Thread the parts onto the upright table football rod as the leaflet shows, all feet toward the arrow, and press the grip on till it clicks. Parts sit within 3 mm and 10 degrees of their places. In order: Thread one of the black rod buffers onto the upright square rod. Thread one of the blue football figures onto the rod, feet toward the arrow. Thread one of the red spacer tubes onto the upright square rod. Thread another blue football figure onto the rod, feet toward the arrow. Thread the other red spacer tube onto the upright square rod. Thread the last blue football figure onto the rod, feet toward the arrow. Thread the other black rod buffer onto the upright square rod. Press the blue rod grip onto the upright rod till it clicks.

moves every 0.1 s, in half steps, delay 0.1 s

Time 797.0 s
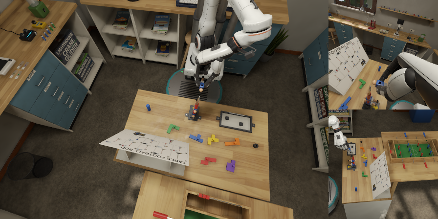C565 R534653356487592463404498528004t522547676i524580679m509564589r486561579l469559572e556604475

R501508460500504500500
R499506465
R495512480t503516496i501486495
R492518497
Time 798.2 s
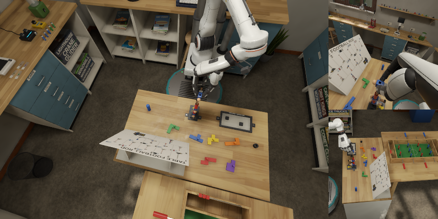C565 R533662348487592463404498529004t523547677i523581679m509564589r486561579l469559572e557604468

R499524503500488500500
R499534503500490500500
R501540502
R501550502
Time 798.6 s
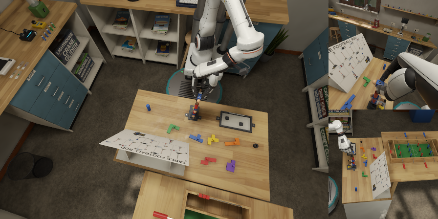C565 R533669348489592463403497523004t523548677i522581679m509564589r486561579l469559572e557604470

R501554502t501514496i502484495
R501548502
R501536502t501510497i502488496
R501522502t501503499i501496499
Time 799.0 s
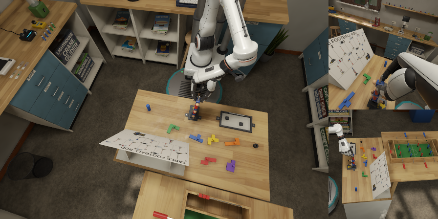C565 R533679348488592463403497523004t522548677i522581679m509564589r486561579l469559572e557604469

R500510500t500499500i500501500
hold
Rt500498500i499501499
Rt501497500i500502499
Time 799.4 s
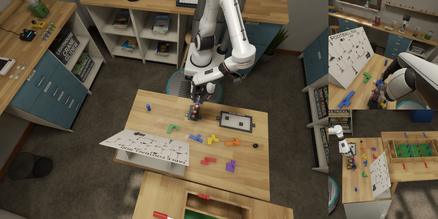C565 R533681348489592463403497523006t522546677i522584679m509564589r486561579l469559572e557604469

Rt500494500i499506499m500499502r500499502l500499502
Rt500490500i499514499m500501505
Rt499491500m500500507r500497508l501497507
Rt499495500i499508500m500496508r500498506l501498504
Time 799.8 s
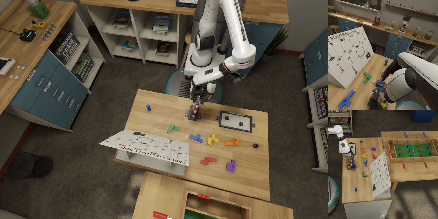C565 R533681348489592463403497523019t522538677i522593678m509564593r486560581l468558574e557604469

Rt499499500m500498509r500496506l501498508
R501490513i500499500r500498505
R509472533i500499500m499502505l501499505
R526458545497504499500m499500503r500500503
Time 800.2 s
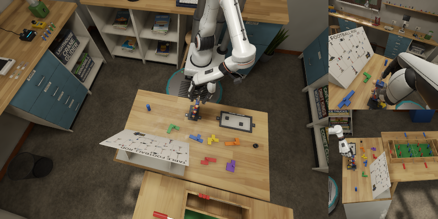C565 R534678351489592463403497523023t521535677i521598678m509562603r486556591l469555583e556604472

R548454542495510498500r500501502l501500502
R568472514496514500500m500500502r500501502
R579506474496512502500r500501502
R582538444499508503500
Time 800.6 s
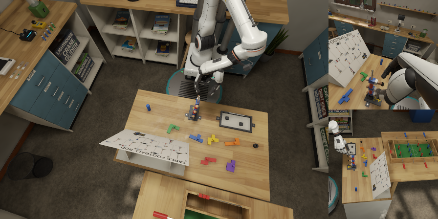C565 R545672355486591460405498530023t521536677i521598678m509562605r486557593l470555585e556604470

R581552438501502502500
R581556442503494501500
R581554447503486501500
R581552447502482499500
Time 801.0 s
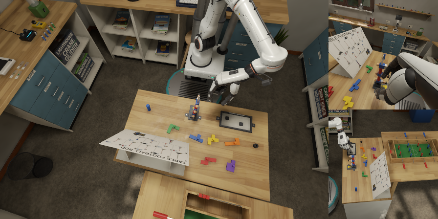C565 R565684341483591461404495529023t521536677i521598678m509562605r486557594l470555585e565606451

R581550447499478498500
R581550447499476498500
R581548447499474498500
R582546444498474496500
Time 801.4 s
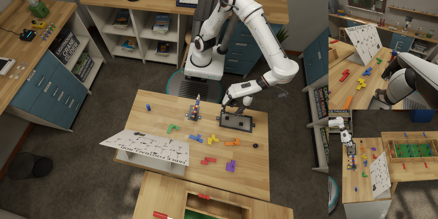C565 R583695329489591460401494513023t521536677i521598678m509562605r486557594l470555585e573610440

R579546443496474497500
R579546443496474497500
R579550443496476495500
R578550446495476494500
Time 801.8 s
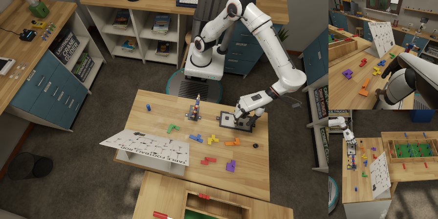C565 R601706316497591458400495496023t521536677i521598678m509562605r486557594l470555585e582616430

R576554445495476494500
R568552451496480495500
R556550459496484495500
R537536472496488495500
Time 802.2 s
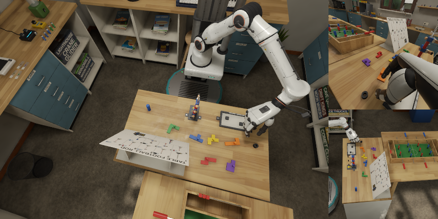C565 R615716306504590457401497483023t521536677i521598678m509562605r486557594l470555585e589624422

R514516487
hold
hold
hold
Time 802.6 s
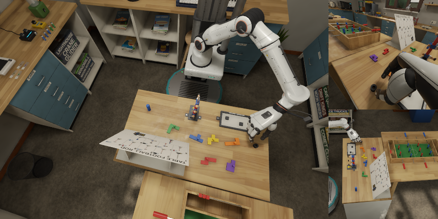C565 R619720303507589455402498480023t521536677i521598678m509562605r486557594l470555585e590625421

hold
hold
R499496503
hold
hold
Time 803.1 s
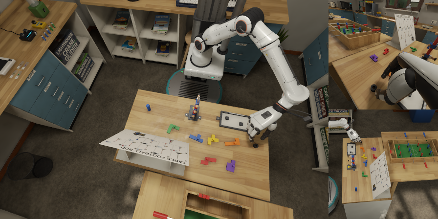C565 R619720303507589455402498480023t521536677i521598678m509562605r486557594l470555585e590625421

hold
R502514490
R504530480
R505538478
R505534482
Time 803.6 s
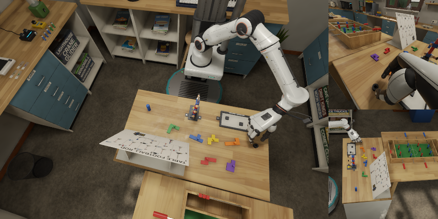C565 R620725299507589456402498480023t521536677i521598678m509562605r486557594l470555585e592629417

R505526487
R502520490t500503500i500497500
R499510494t500505500i500495500
R499504498t500505500i500495500
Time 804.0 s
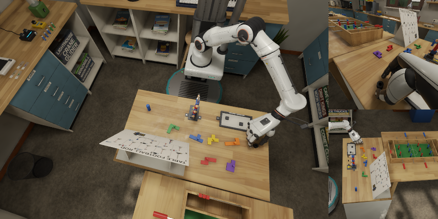C565 R620730297507589456402498480021t521537677i521597678m509562605r486557594l470555585e594632414

Rt500504500i500495500
R499500503t500504500i500495500
Rt500504500i500495500
Rt499504500i500494500
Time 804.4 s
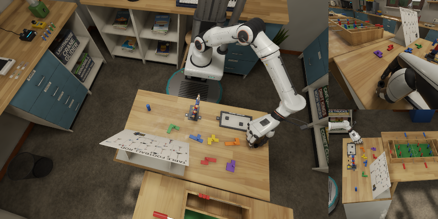C565 R621731296508589455402498480013t522542677i522591678m509562606r486557594l470555585e594632414

Rt499505500i500494500
Rt499505500i500494500
Rt500504499i501496499m500500499
Rt500510497i501491497m500500496r500501497l500501497
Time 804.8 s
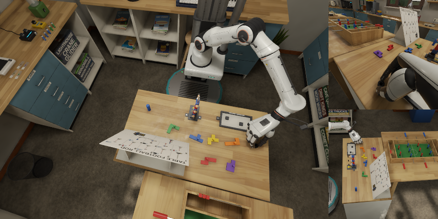C565 R621731296508589455402498480009t522544678i522587679m509562606r486557594l470555585e594632414

Rt501515495i503486495m500499495r500500496l501500496
Rt500516495i502486495m500500495r500500496l501501496
Rt500517495i502485495m500500495r500500496l501501496
Rm500500496r500500496l501501496
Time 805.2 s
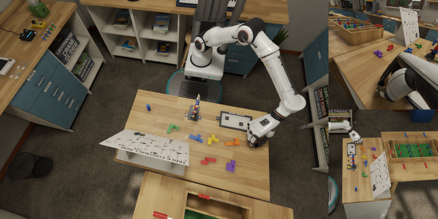C565 R621731296508589455402498480008t522545677i522585678m509562600r486557589l470556581e594632414

R497496504m500500496r500501496
R485480511500504500500m500500496r500501496l500501497
R471460522500508500500t501514496i502487496m500500496r500501496l500501497
R455442536500512500500t502513497i502489497m500500496r499501496l500501497
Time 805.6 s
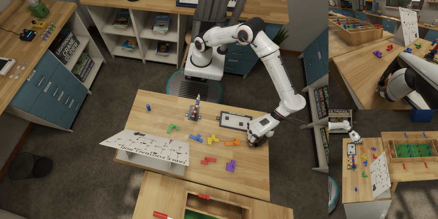C565 R618728298506589455402498482008t521545677i522585678m509563595r486558584l470558576e592629416

R445434548503514501500t501511497i501490497m500500496r499501497l500501497
R438430551503516501500t501513497i502489497m500501496r499501497
R435432555503518501500t501515496i502487496m500501497r500502498l500501498
R435432555501516502500t501516496i502485496m500501498
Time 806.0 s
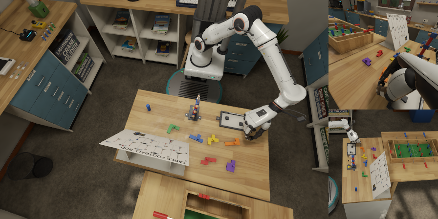C565 R606714308502590455400498492009t522545677i522586678m509563590r486559580l469559573e584619426

R436430556501516502500t501517495i502484495r500502499
R436430556501516502500
R435430555501516502500t502516496
R433432555501514502500
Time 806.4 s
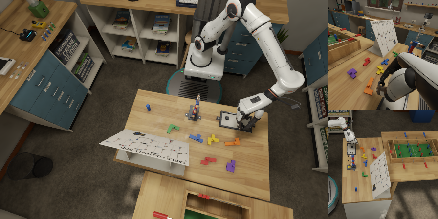C565 R590698321496589455400498504008t522545677i522586678m509564589r486561579l469560572e575611438

R433432555499512503500
R432432554499512503500
R430432553499512503500
R429434551498510501500
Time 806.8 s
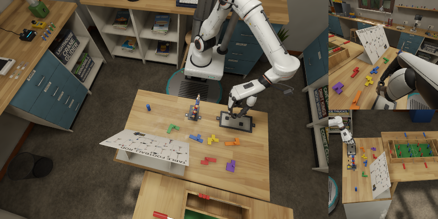C565 R578685332493589455401498511009t522545677i522586678m509564589r486561579l469560572e566606452

R428434549498510501500
R425434548
R421436548501506502500
R420440546
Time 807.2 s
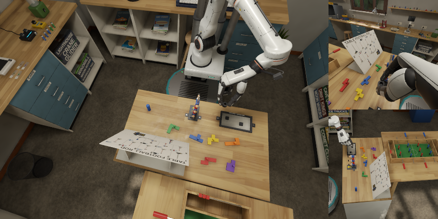C565 R560669344491588454401498517009t522545677i522586678m509564589r486561579l469560572e558604466

R416440543
R413444540501500502500
R412450539503498501500
R420464528503498501500
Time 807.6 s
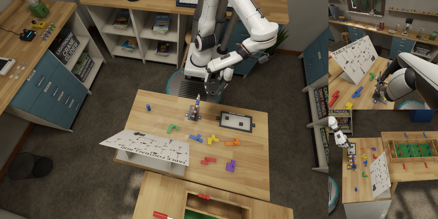C565 R541657353492589454401499515009t522545677i522586678m509564589r486561579l469560572e554605481

R435478517503498501500
R461488507
hold
hold
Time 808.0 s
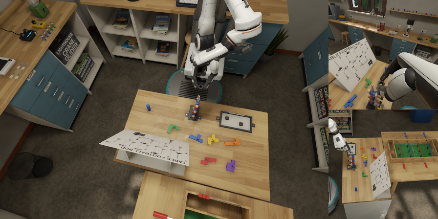C565 R533654355493589455401499514009t522545677i522586678m509564589r486561579l469560572e554606485

Rt501512497i501489497
R498500501t501508498i501493498
hold
R498500501m500500501r499500501l500500501
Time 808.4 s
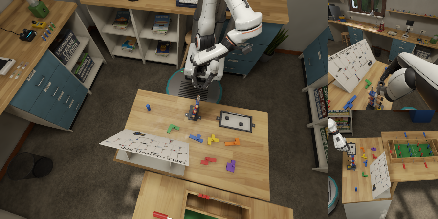C565 R533654355492589455401498514009t522545677i522586679m509564589r486561579l469560572e554605485

R498502501
hold
hold
hold
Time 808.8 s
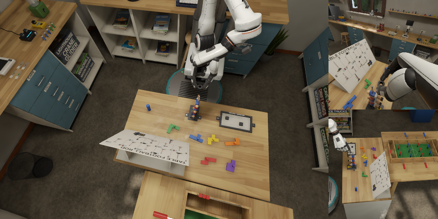C565 R532655355492589455401498515009t522545677i522587679m509564590r485560580l468560573e554605485

R503502483
R506504466
R507508459
R505508464t501509497i502490497
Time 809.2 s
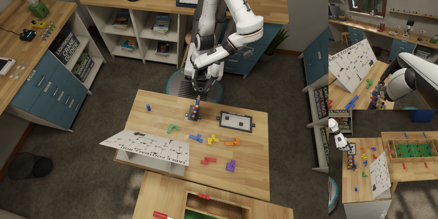C565 R534656349492589456401498515009t522545677i522587679m509564590r485560580l468560573e555604479

R499512478t501511497i502489497r500501499
R491518495t501513496i502487496
R486522504t501514496i501486496m500500499l501500499
R488520503t501510498i501491498
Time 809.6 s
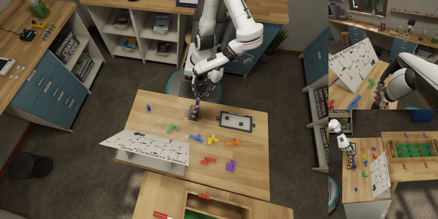C565 R532660346492589456401498515009t522545677i522586678m509564589r485561580l469560573e556604477

R495518503t501508498i501492498
R501518502m500500501l501499500
R501526502
R498536501
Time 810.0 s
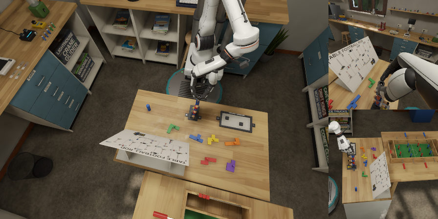C565 R532666346492589455401498514009t522545677i522586679m510564590r485561580l469559572e556604477

R498540501
R499540503
R499536503
R498530501t500506499i501494499l500500501
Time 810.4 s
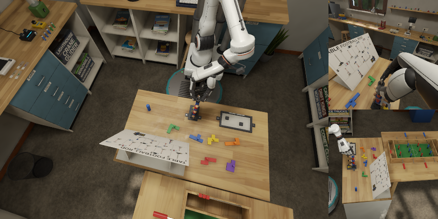C565 R532674346492589455401498515009t522545677i522586679m510564590r485561580l469559572e556604476

R498520501t500502500i500498500
R498508501t500499500i500501500l501500500
R498502501i500502500l501500500
Rt501499499
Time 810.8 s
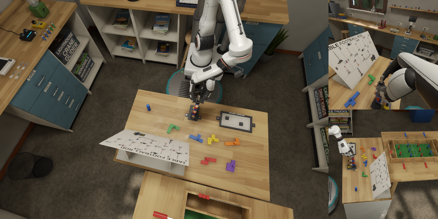C565 R532676346492589455401498515012t522543677i522588679m510564590r485561580l469559573e556604475

Rt500498500i499503500
Rt500494500i499507500m500499502r500499502l500499502
Rt499492500i499509499m500500503r500500505l501497504
Rt499495500m500496507r500497508l501496505
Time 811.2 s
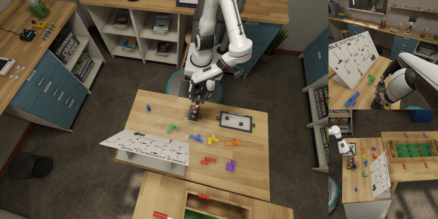C565 R532677346492589455401498515020t522538677i521594679m510563592r486560582l469558575e556604475

R501498502m499499509r500499504l501498507
Rm499500507r500496506l501500504
Rm499501506r500497505l501500503
R500498500i500499500m500499505l501500503
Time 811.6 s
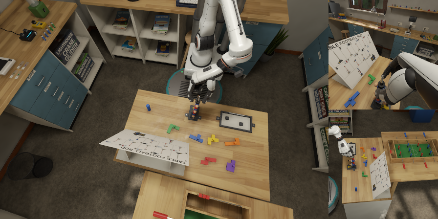C565 R532676346492589455401498515023t522535677i521599678m509562601r486556590l470555581e556604475

Rm500500503r500500503
Rm500501503r500501502l500500502
R496494515r500501502l500500502
R493484536
R477482555501496497500
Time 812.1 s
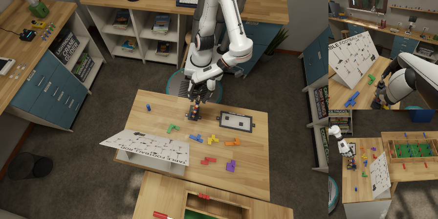C565 R532676348492589455401498515023t522535677i521598678m509562605r486557594l469555584e555605479

R449488561502494495500
R426502554504496494500
R415520540
R412536528503504501500
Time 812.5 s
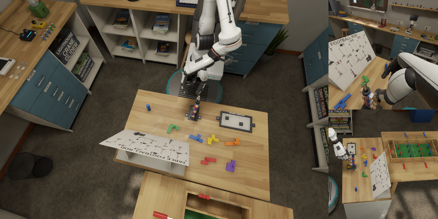C565 R520675360497590456401502511023t521535677i521598678m509562605r486557594l469555585e558607492

R412542519501508502500
R413546512502514504500
R413548507502518504500
R414548505500520504500
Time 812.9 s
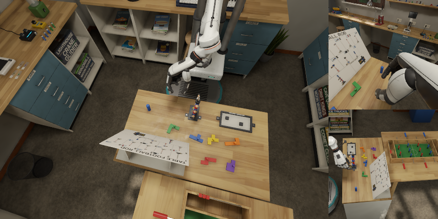C565 R501684364494590458402502517023t521536677i521598678m509562605r486557594l469555585e562606487

R415548507501522506500
R415550507503522505500
R415550507502522504500
R415550507502522504500
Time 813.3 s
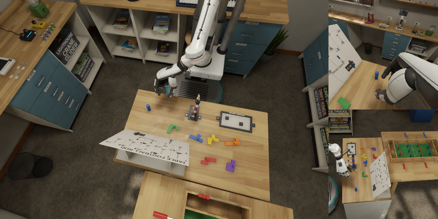C565 R482695366487591460405500532023t521536677i521598678m509562605r486557594l469555585e560604474

R417552508500522504500
R427550505500520504500
R440544504502516504500
R463530502
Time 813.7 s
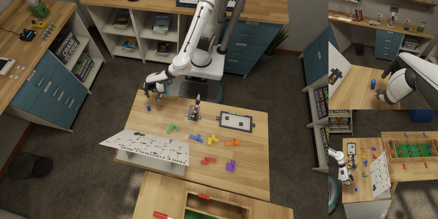C565 R464706367481591463411499545023t521536677i521598678m509562605r486557594l469555585e553604460

R485514500499504503500
hold
hold
hold
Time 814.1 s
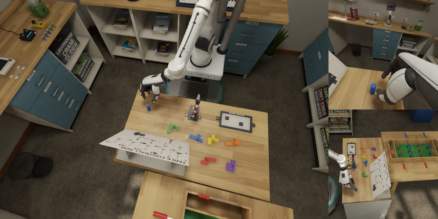C565 R461709367479591463412499547023t521536677i521598678m509562605r486557594l469555585e552604459

hold
R497520493
R494540487
R492552484
